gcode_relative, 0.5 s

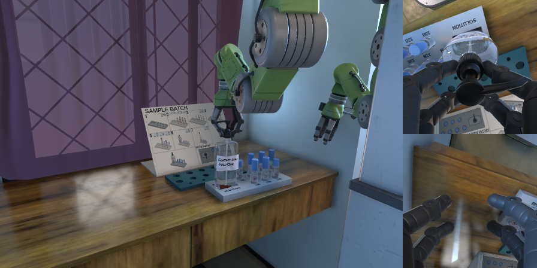R 357 -350 921, 18 9 -98, -39 92 1, 41, tips 19 -29 146, 18 29 147, -18 29 146, -18 -29 146. L 445 62 971, 0 0 -100, 34 94 0, 23, tips 18 19 146, 18 -20 145, -18 -6 141, -18 6 141. Base. Camera -331 592 1206, 85 -47 -25, -48 -88 1

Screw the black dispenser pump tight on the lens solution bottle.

T2 G91 G1 X-13.4 Y-10.0 Z-0.9 A-0.3 B0.0 C-58.3 S8.5
